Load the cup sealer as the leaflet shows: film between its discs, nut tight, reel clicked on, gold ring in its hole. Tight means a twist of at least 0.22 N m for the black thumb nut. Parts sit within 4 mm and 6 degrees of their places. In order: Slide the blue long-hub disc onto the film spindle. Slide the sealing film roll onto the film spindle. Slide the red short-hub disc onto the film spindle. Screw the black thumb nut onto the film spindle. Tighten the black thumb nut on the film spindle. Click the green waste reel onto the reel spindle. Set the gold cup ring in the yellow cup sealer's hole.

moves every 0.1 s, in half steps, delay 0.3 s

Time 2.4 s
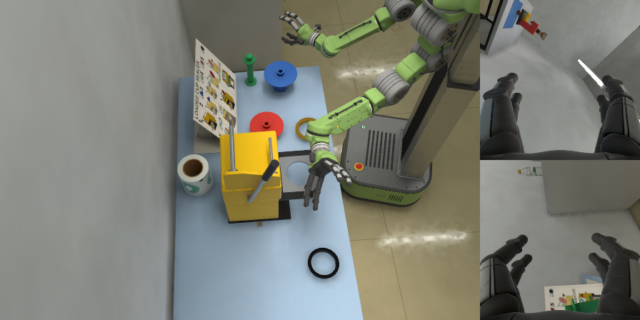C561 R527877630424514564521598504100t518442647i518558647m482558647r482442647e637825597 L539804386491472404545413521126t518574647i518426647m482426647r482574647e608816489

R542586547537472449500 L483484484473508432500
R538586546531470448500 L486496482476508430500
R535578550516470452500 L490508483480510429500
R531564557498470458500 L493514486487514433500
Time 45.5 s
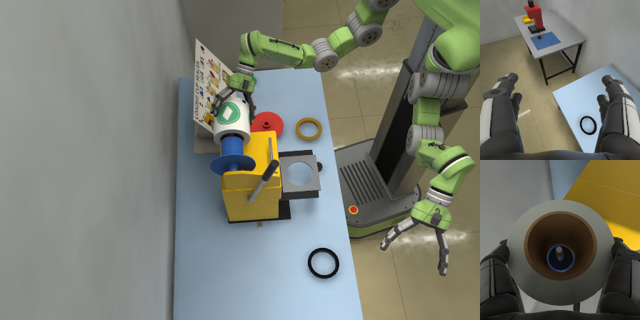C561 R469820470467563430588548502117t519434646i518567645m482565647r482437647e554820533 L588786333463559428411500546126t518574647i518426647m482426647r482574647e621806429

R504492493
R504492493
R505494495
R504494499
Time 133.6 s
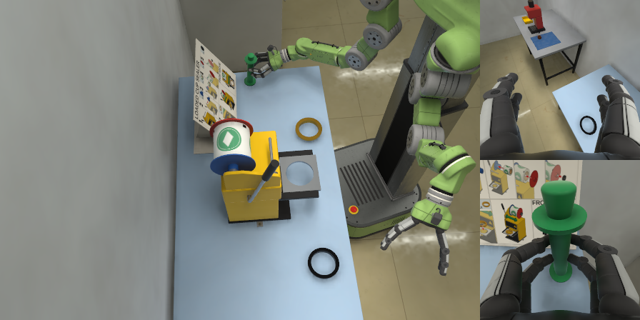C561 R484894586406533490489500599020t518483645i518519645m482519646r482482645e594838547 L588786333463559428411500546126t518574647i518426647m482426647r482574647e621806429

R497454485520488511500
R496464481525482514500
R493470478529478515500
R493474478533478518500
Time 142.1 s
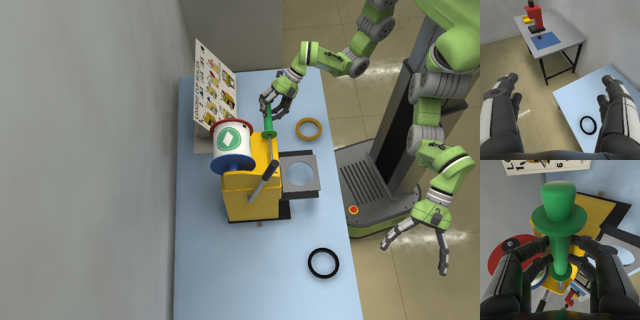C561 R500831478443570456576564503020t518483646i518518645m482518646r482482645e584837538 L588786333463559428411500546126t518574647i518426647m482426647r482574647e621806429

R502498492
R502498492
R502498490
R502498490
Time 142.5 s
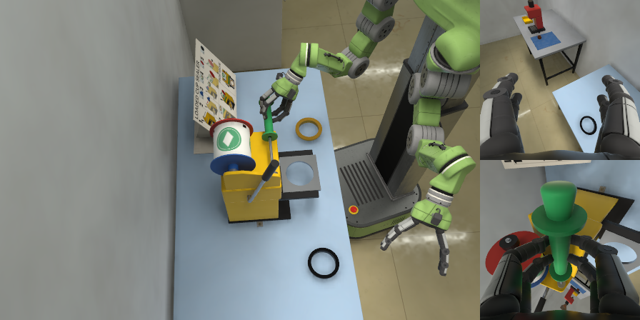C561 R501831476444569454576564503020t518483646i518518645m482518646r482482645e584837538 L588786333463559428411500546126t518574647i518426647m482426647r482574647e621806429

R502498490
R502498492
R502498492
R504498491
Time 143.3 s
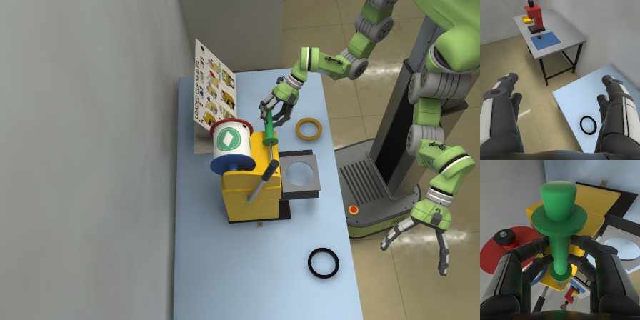C561 R501831471444569454576564503020t518483646i518518645m482518646r482482645e583837536 L588786333463559428411500546126t518574647i518426647m482426647r482574647e621806429

Ri501472487m501470484r501528486
R500498498i501472487m501470485r501528486
R502498490i501472487m501470485r501528486
R503498478i501472487m501470485r501528486
R503498464i501472487m501470485r501528486
R503498455i501472487m501470485r501528486
R504498450i501472487m501470485r501528486
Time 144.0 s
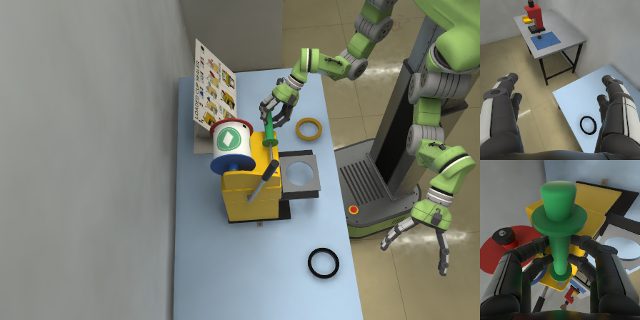C561 R501831469444569455577564503020t518483646i518518645m482518646r482482645e582837535 L588786333463559428411500546126t518574647i518426647m482426647r482574647e621806429

R504498450i501472487m501470485r501528486
R504498450i501472487m501470485r501528486
R504498451i501472487m501470485r501528486
R505498456500498502500i501472487m501470485r501528486
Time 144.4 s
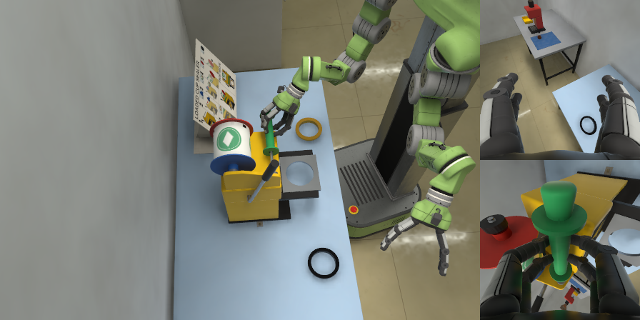C561 R501831459444569455576564503020t518483646i518518645m482518646r482482645e579835529 L588786333463559428411500546126t518574647i518426647m482426647r482574647e621806429

R503498462i501472487m501470485r501528486
R504498468i501472487m501470485r501528486
R503498480i501472487m501470485r501528486
R503498488i501472487m501470485r501528486
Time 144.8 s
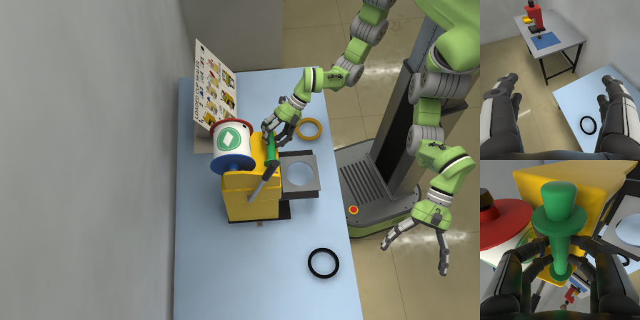C561 R502831448444569454576565504020t518483646i518518645m482518646r482482645e577833523 L588786332463559428411500546126t518574647i518426647m482426647r482574647e621806429

Ri501472487m501470485r501528486
R502498500i502472487m501470485r502528486
Ri502472487m501470485r502528486
Ri502472487m502470485r502528486
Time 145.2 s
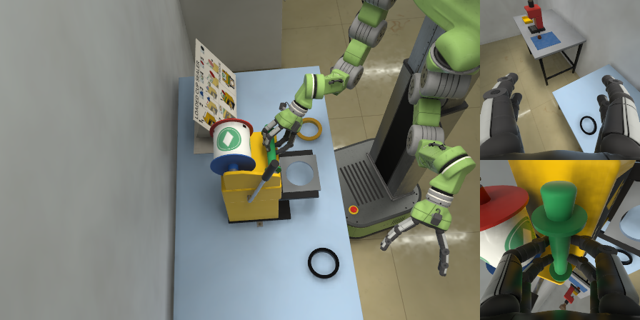C561 R502831443444569454576565504020t518483646i518518645m482518646r482482645e576833521 L588786332463559428411500546126t518574647i518426647m482426647r482574647e621806429

Ri502472487m502470485r502528486
R502498500i502472487m502470485r502528486
R501498496i502472487m502470485r502528486
R502498492i502472487m502470485r502528486
R502498490i502472487m502470485r502528486
R502498490i502472487m502470485r502528486
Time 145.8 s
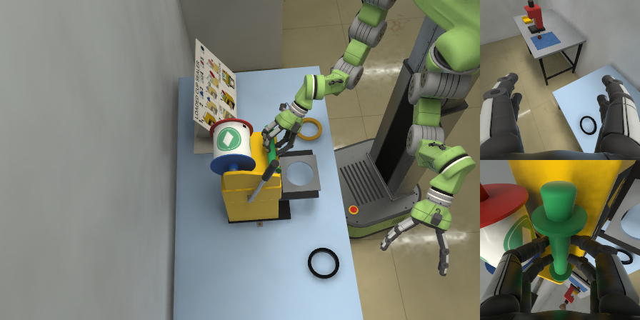C561 R502831442444569454576565504020t518483646i518518645m482518646r482482645e576832521 L588786333463559428411500546126t518574647i518426647m482426647r482574647e621806429

R502498490i502472487m502470485r502528486
R501498486i502472487m502470485r502528486
R502498482t499518492i502472487m502470485r502528486
R503498478i502472487m502470485r502528487
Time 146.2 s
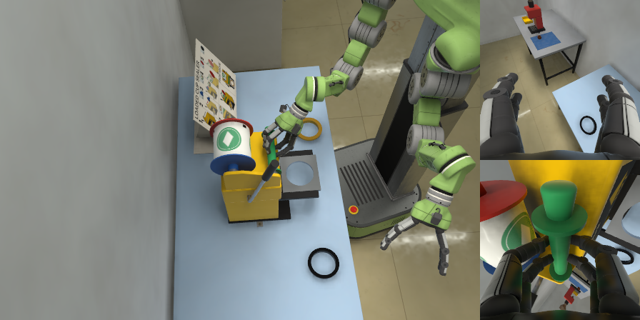C561 R502831441443569455576565504020t518483645i518518645m482518645r482482645e576832519 L588786333463558428411500546126t518574647i518426647m482426647r482574647e621806429

R502498474i502472487m502470485r502528487
R503498470t500519491m500471486r500528486
R501500494500500500500 B500500500
hold
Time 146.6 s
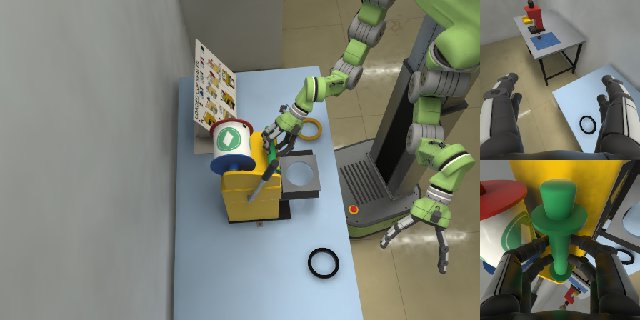C561 R502831441443569455576565504020t518483645i518518645m482518645r482482645e575831518 L587785334463558428411500546126t518574647i518426647m482426647r482574647e621806429

R502500492500500500500
hold
hold
hold
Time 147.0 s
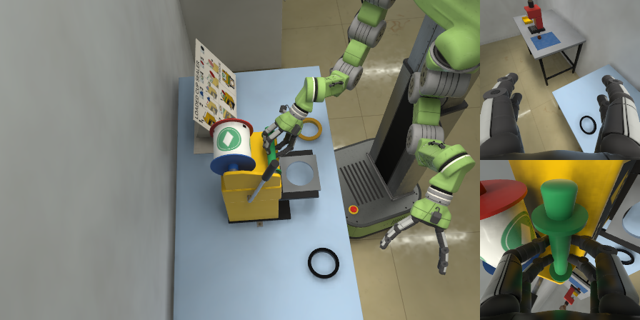C561 R502831441443569455576565504019t519483645i518518645m482519645r482482645e575832519 L588786333463559428411500546126t518574647i518426647m482426647r482574647e621806429

R501500502498500500500
R502498511
R502498511500500500500
hold
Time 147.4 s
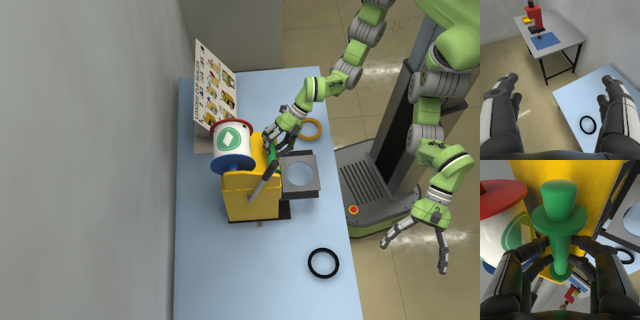C561 R502831441444569454576565504019t518483645i518518645m482519645r482483645e575832520 L587786333463559428411500546126t518574647i518426647m482426647r482574647e621806429

hold
hold
R503498505500500500500
hold
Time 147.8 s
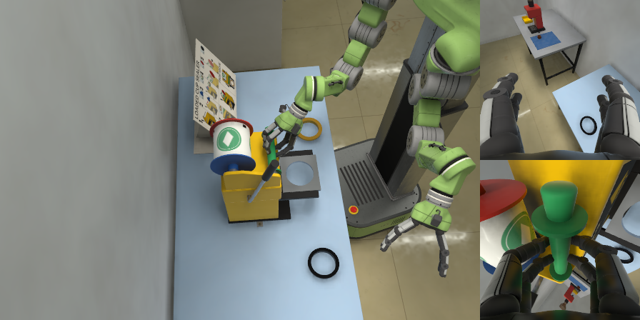C561 R502831441444569454576565504019t518483645i518518645m482518645r482483645e576832520 L588786332463559428411500546126t518574647i518426647m482426647r482574647e621806429

hold
hold
Rt500516493i500476489m500475488r500524489
R502498509t500507497i500489496m500489496r500511496
R501500513t500499500i500500501m500500501r500500501
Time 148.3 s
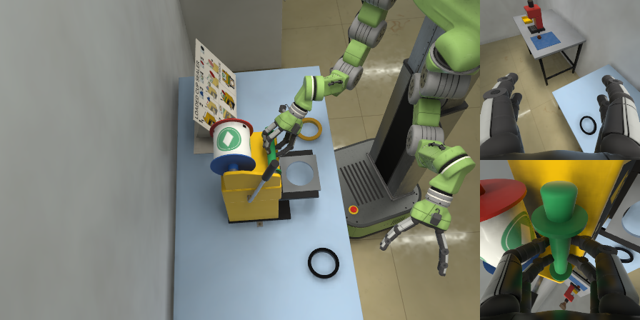C561 R502831441444569453576564504020t518483645i518518645m482519646r482482645e576832520 L587786333463559428411500546126t518574647i518426647m482426647r482574647e621806429

R501500513502502500500t500499500i500501500m500501500r500499500
Rt500499500i500501500m500501500r500499500
Rt500499499i500502499m500502499r500499499
Rt500497500i500504500m500504500r500497500
Rt500491500i500509500m500510500r500491500
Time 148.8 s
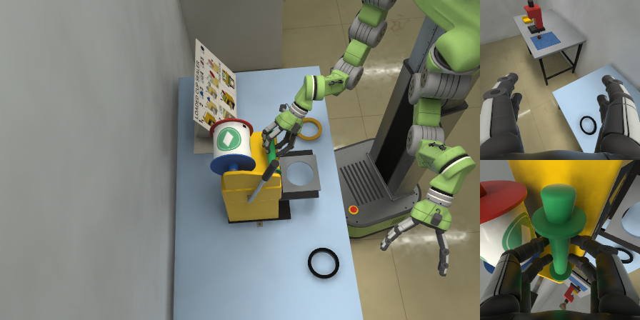C561 R502831442444569454576565504025t518480646i518521646m482521646r482479646e576832521 L588786333463559428411500546126t518574647i518426647m482426647r482574647e621806429

Rt500491501m500508500r500491500
Ri500505501
Rm500502501
Rr500499501
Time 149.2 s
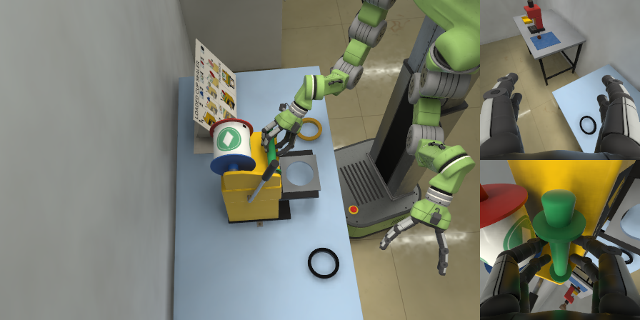C561 R502831443444569454576565504041t518471646i518528646m482529646r482471646e576832521 L587786333463559428411500546126t518574647i518426647m482426647r482574647e621806429

Ri500501500
hold
R501498502
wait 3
R502498500
hold
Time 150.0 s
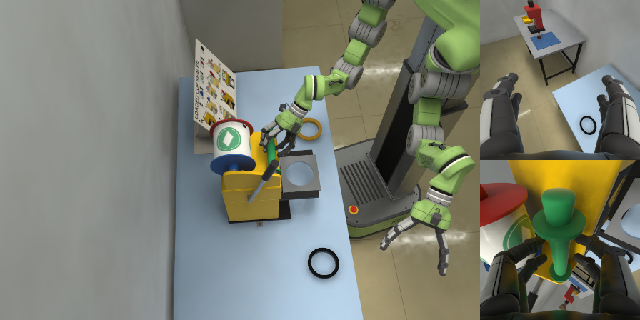C561 R502831442444569454576565504044t518470646i518530647m482530647r482469647e576832521 L587786333463559428411500546126t518574647i518426647m482426647r482574647e621806429

R501498502
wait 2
R507494506 L491496512499502498500e494504499
R512486511e500500498 L477494525499504496500e489510495
R519476517e507498506 L460490544500506492500e481514493
R528464521498500501500e509496506 L445488559499508487500e477506503
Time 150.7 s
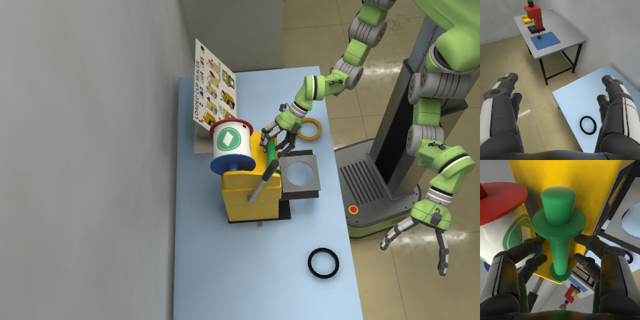C561 R502830442444569454576565504044t518470646i518530647m482530647r482469647e576832520 L587786333463559428411500546126t518574647i518426647m482426647r482574647e620806429

R534456529 L432486570497512485500e469500509
R532448539 L426484575498514483500e466500506
R523438551 L424482576498512483500
R508434560 L424484576500512482500
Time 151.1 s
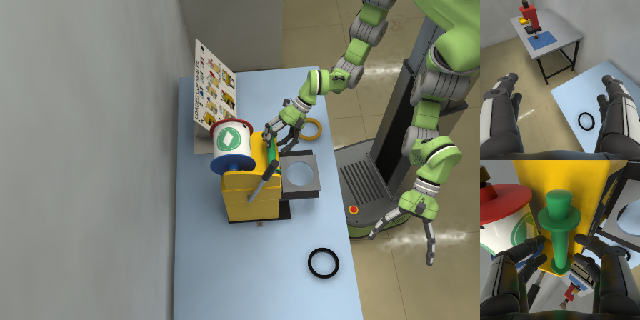C561 R507825446443568454576565503044t518470646i518530647m482530647r482469647e578832522 L577784343464561429414508550126t518574647i518426647m482426647r482574647e615808430

R494432568e472482497 L424486576500514482500e454484509
R483428576e479490495 L424484576500514484500e451486509
R478432573 L424484576500512484500
R480438565 L424484574498512483500
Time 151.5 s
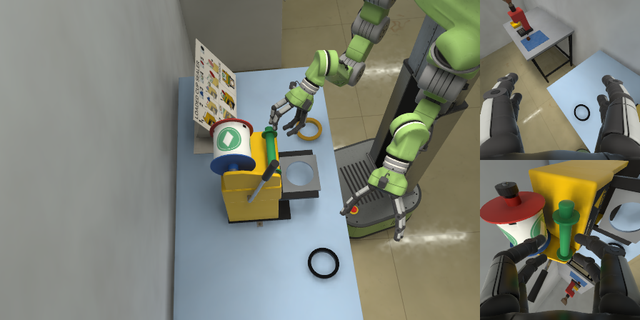C561 R510811457443568453576565503044t518470646i518530647m482530647r482470647e575829523 L560781359466564432421520558126t518574647i518426647m482426647r482574647e606806432

R488456551 L426484577498514483500
R494472532 L426484577500514484500
R498486516e492492500 L426484575500514484500e449468525
L428486575497514485500
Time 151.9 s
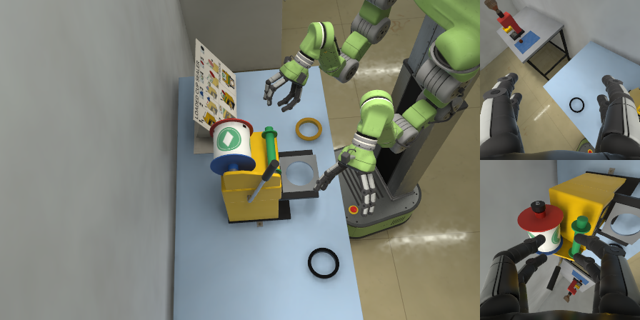C561 R506797472444568453576565503044t518470646i518530647m482530647r482470647e569822524 L541778377469568434431532565126t518574647i518426647m482426647r482574647e596800437

R500498500 L438500576499518485500
R500498500500498500500 L455514573501524488500
L482532574502532490500
L504552577504538493500
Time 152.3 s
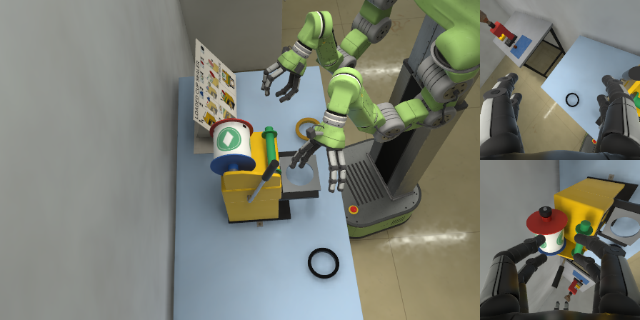C561 R505795474443568454576565503044t518470646i518530647m482530647r482470647e568821524 L527776392471571436442540571126t518574647i518426647m482426647r482574647e587794443

L516564578506544493500
L521570575508546494500e561554513
Re505496503 L521572573508546494500e559554510
L519574575508546494500
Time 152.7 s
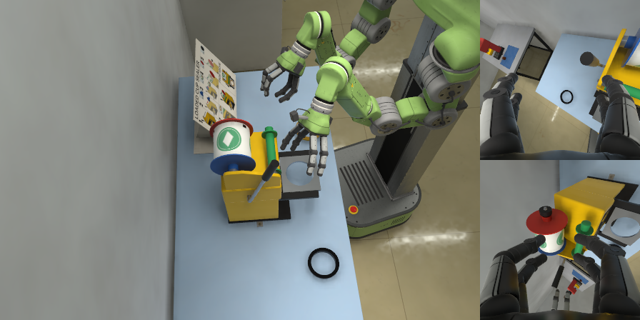C561 R505795474444568453576565504044t518470646i518530647m482530647r482470647e568821524 L523784408461574445464543583126t518574647i518426647m482426647r482574647e595801449

L519572575508546494500
L520574577508546494500
L520572577508546494500
L521574575508546492500
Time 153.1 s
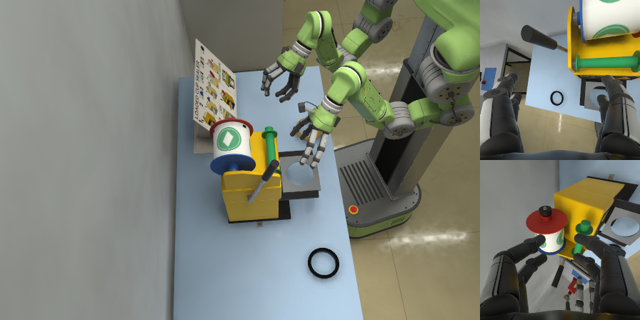C561 R505795474444568453576565504044t518470646i518530647m482530647r482470647e568821525 L527802427448579467501539592126t518574647i518426647m482426647r482574647e608812451

L521574575508546492500
L519572575508546494500
L519572575508546494500
Re502500500 L518572577508546494500e533530500
